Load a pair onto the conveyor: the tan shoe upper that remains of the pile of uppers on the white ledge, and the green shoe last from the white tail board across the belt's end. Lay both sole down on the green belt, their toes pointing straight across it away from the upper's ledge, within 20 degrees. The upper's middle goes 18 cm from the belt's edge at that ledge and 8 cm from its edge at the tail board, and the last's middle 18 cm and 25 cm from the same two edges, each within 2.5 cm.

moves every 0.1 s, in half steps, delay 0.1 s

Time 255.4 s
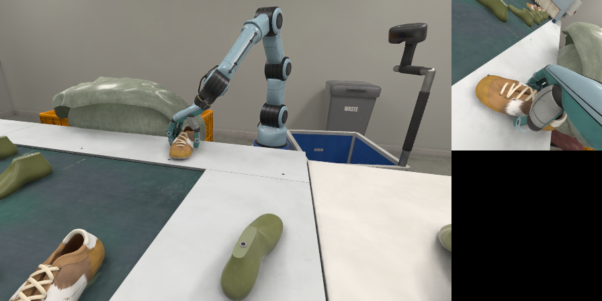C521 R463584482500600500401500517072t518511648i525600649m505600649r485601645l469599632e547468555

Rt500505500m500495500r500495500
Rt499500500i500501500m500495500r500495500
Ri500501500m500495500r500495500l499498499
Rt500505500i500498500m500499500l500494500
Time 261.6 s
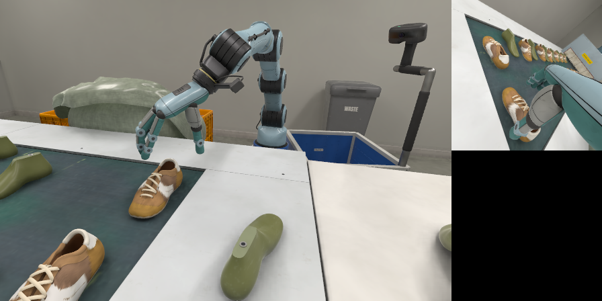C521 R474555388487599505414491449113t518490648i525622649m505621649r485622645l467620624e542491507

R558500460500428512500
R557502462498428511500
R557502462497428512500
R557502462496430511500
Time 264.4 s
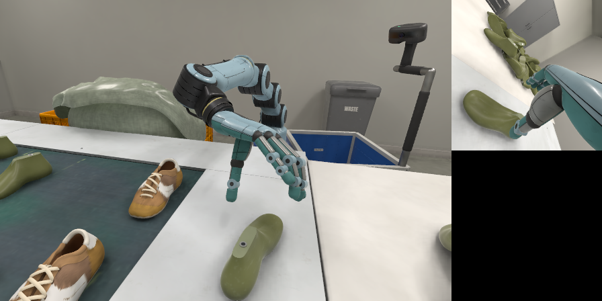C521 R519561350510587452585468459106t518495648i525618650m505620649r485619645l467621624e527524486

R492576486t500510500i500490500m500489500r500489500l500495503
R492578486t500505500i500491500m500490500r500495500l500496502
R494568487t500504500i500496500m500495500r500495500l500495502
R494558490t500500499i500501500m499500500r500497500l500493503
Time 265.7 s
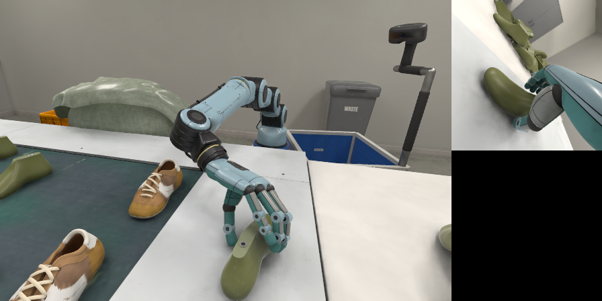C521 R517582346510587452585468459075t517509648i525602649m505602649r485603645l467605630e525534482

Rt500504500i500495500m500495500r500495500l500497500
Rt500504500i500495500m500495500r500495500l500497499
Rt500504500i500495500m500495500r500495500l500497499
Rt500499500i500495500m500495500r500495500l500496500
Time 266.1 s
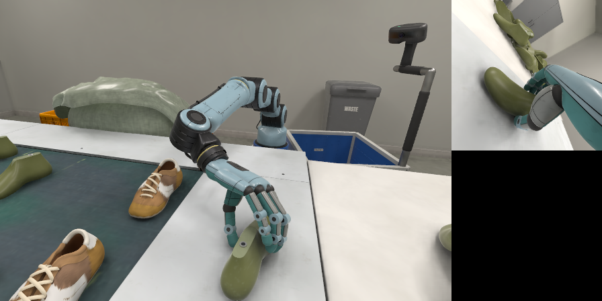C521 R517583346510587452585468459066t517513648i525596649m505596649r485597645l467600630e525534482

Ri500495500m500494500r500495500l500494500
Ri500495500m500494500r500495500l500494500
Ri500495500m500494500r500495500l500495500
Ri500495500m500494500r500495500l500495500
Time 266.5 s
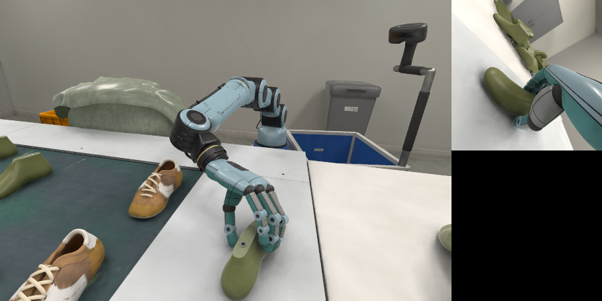C521 R517582346510587452585468459061t517511648i525590649m505589650r485590645l467593630e525534482

Ri500499500m500494500r500495500l500494500
Rt501512499i500495499m500497498r500495500l500494500
Rt502525497i500490498m500495498
Rt502534495i500485497m500493497r500496499
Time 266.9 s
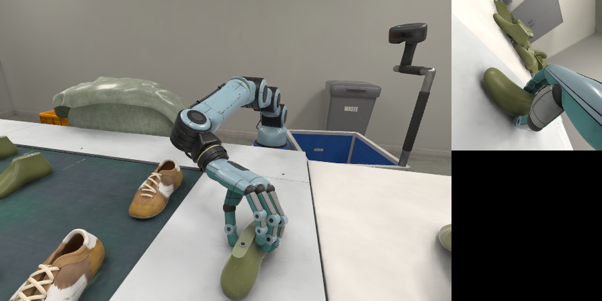C521 R517582346510587452585468459057t518513648i525588649m505587649r485587645l467587630e525534482

R500500500m500492498r500495499
R501492503t502534494i499482496m500488497l500498500
R501478505t502533494i499481496
R501450514500504500500
R496416526500510500500i500482496m501490497l500498500
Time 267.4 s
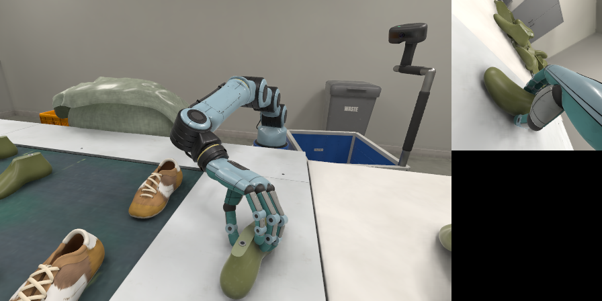C521 R517581346510588453585468458055t520513648i525587649m505586649r485585645l467585630e526532483

R481390540499524502500
R462386557501540503500t498535493r501496499l500498500e524340586
R444402567503554506500e531332602
R432418572507564509500e535348602
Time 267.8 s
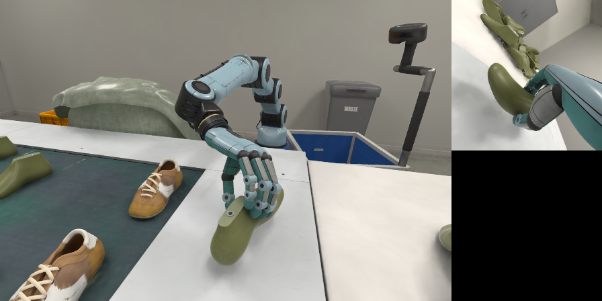C521 R511565354500588452576469442055t521513648i525587649m505586649r485584645l467583630e529509495

R423436571509568512500t496535493l500498500
R419452566512570512500
R420460562513570513500
R421468556514568511500
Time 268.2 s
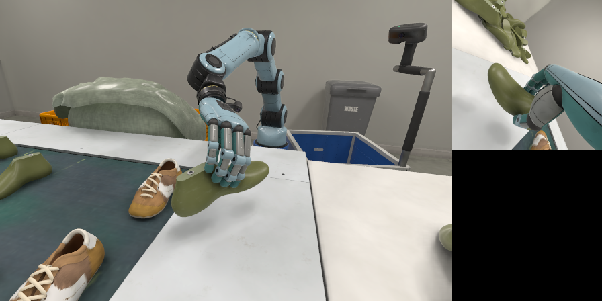C521 R497557366478590464547478415055t520513648i525587649m505586649r485585645l467583630e535491509

R421472551513566510500
R420478548512564507500t495535493l501499500
R421480547509564505500
R420482546504564505500
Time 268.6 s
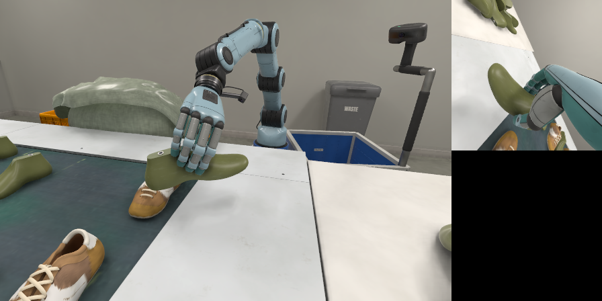C521 R483555376465592483512486402055t520513648i525587649m505586649r485585645l468583630e538486514

R419486547502566504500
R413488549500568504500
R410490551497570505500
R406492554493572508500
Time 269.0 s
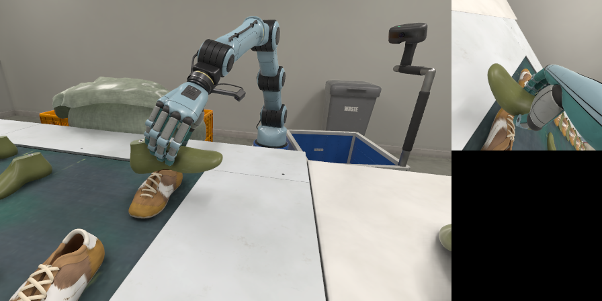C521 R468554385461592498474487404055t519513648i525587649m505586649r485585645l468583630e538485515

R406494554492574509500t495535493l501499500
R406496554491574511500
R406496554490572513500
R406496554490572513500
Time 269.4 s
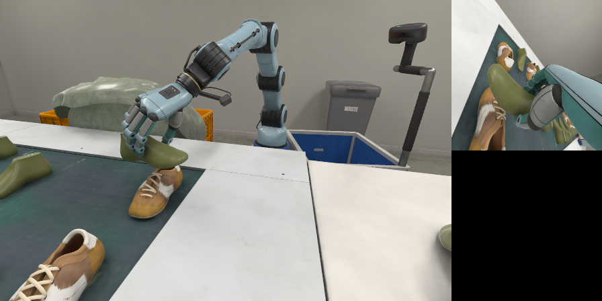C521 R452555396460591510437481425055t518513648i525587649m505586649r485585645l468584630e536488513

R406496554492572514500
R404506553495574513500t507525494i499485497m500490499r500498500l499499500
R402522556497574512500t506510498i500491499m500491500r500498500
R405528551499570513500t503483506i500510504m499505502r499501501
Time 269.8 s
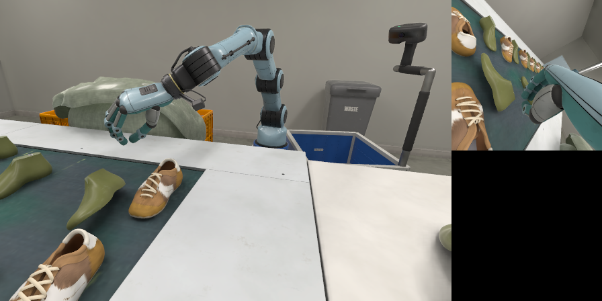C521 R436554406461589523413473459000t519551641i524566645m505572647r486580644l467582630e531496506

R433526535501548510500t499483507i501510504m499505502r499498501l500496500
Rt499489505i500505503m499501502r500496501l500495500
Rt500501502m500497501r500495500l500495500
R499506502502504501500t500505500i500496500m500496500r500494500l500494500
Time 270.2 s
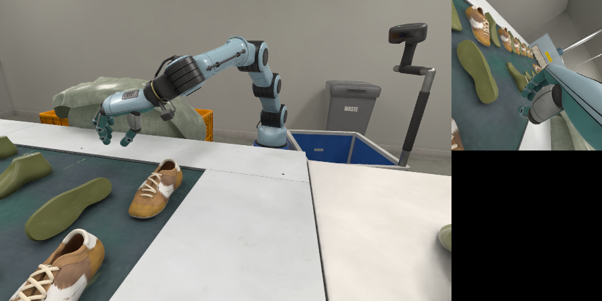C521 R428557411463588531408469477019t518537648i525573649m504574649r485577645l467577630e526504501

Rt500505500i500495500m500495500r500494500l500494500
R500502500t500505500i500495500m500495500r500495500l500494500
Ri500495500m500495500r500494500l500494500
Rt500504500i500495500m500495500r500494500l500494500
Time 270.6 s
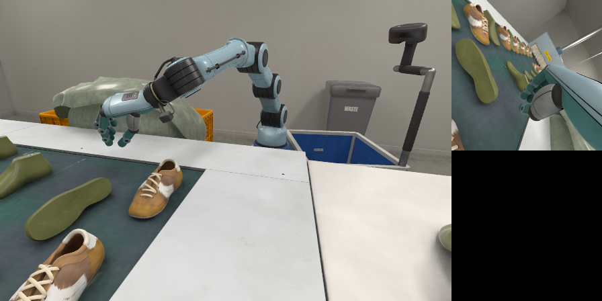C521 R428557411463588531407469478008t518542648i525568649m505569649r485570645l467570630e526504500

Rt500504500i500495500m500495500r500494500l500494500
Rt500505500i500495500m500495500r500494500
R500500500498500499500t500496500i500506500m500505500r500505500l500507500
R497500498496500495500t499491500i500511500m500510500r500508499l499510500
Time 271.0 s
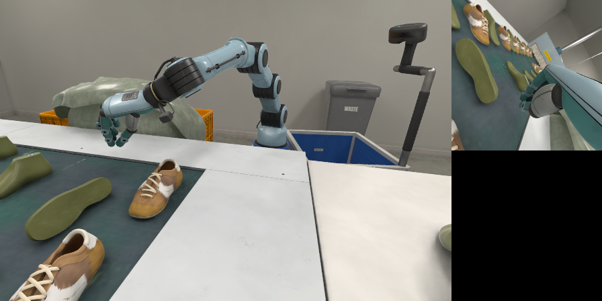C521 R428557411463588531407469478000t518546648i525564649m505564649r485564645l467566630e526504500

R491500495492502490500t499488500i500514500m500512500r500510499l501510500
R484500491487504483500t500488500i500512500m500512500r500509500l499512500
R481500489481504477500t500489500i500511500m500511500r500511500l500513500
R477500489478506475500t500489500i500511500m500512500r500511500l500514500
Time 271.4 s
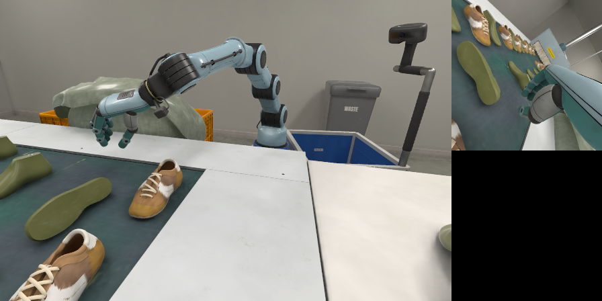C521 R426558409471592526405476482031t518531648i525580649m505580649r485577644l466582630e523506500

R478502487476506474500t500489500i500511500m500511500r500512500l501513499
R475502488475508476500t500488500i500511500m500511500r500513500l501511499
R476504486475508476500t500488500i500511500m500511500r500514500l501508500
R476502486473510475500t500488500i500511500m500511500r500514500l501509500
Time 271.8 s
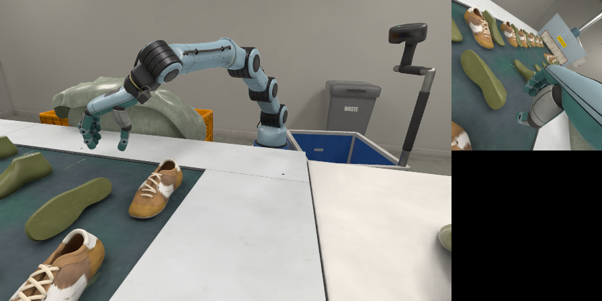C521 R423559406486598512401488489059t518517648i525594649m504594649r485594644l467597630e517510500

R475502488473510475500t500489500i500511500m500511500r500512500l501508501
R477504489473512475500t500489500i500511500m500511500r500511500l501508499
R477502489472512477500t500489500i500511500m500511500r500511500l500507498
R478506487471514478500t500489500i500511500m500511500r500511500l499510496
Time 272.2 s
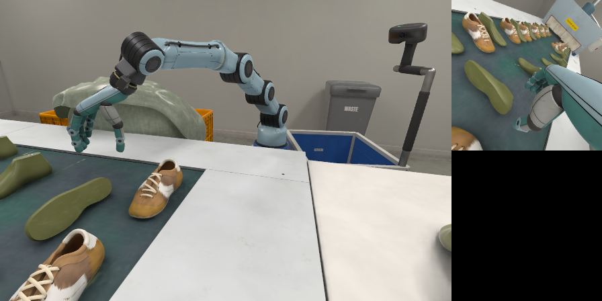C521 R420559403501600497400501496087t517503648i525609649m504608649r485609645l468607629e510515500

R475506488471514478500l499507497
R475506488471516478500l500504499
R478506487471516478500
R478510487470516480500
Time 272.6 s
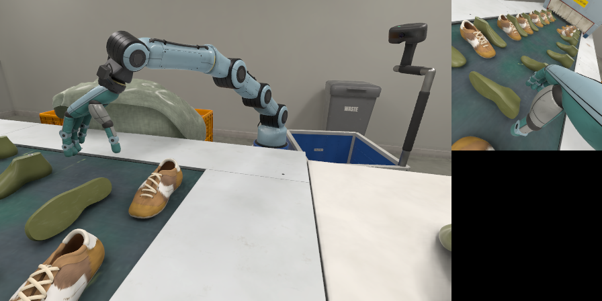C521 R416560400512597479401514504102t517496648i525616649m504616649r485616645l467615627e504520501

R479510485470518480500l500502499
R476514486470518480500
R475518483472520481500
R479520481471520483500
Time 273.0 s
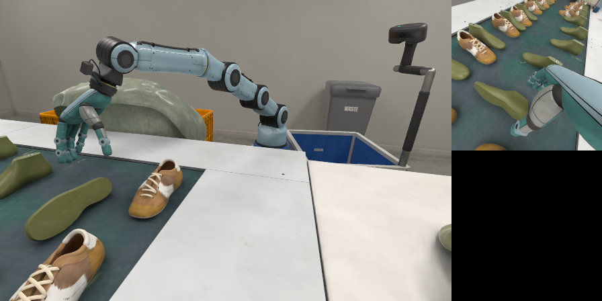C521 R412562397520590461404526511102t517496648i525616649m504616649r485616645l467615626e500523502

R480526479474518485500
R485534482481514489500
R489530484488510493500
R494518490
